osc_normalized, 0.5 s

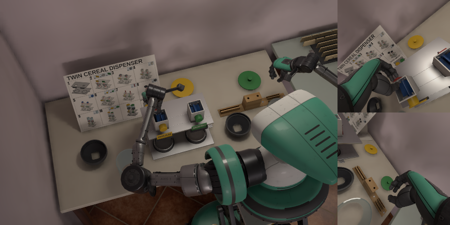R 466 -226 1005, -1 0 -100, 90 43 -1, 12, tips 15 33 125, 24 61 125, 7 60 125, -10 40 66, -21 39 59. L 472 320 1005, -21 1 -98, -98 0 21, 9, tips 15 -33 124, 24 -61 125, 6 -55 122, -10 -40 66, -21 -39 59. Base. Camera -394 487 2464, 49 -12 -86, -28 -96 -2

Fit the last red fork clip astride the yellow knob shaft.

[0.000, 0.000, 0.000, 0.000, 0.000, 0.000, 0.73, 0.000, 0.000, 0.000, 0.000, 0.000, 0.000, 0.000, 0.000, 0.000, 0.000, 0.000, 0.000, 0.000, 0.000, 0.000, -0.004, -0.003, -0.111, 0.000, 0.000, 0.000, 0.65, 0.000, 0.000, 0.000, 0.000, 0.000, 0.000, 0.004, -0.033, 0.013, 0.000, 0.000, 0.000, 0.000, 0.000, 0.000, 0.000, 0.000, 0.000]
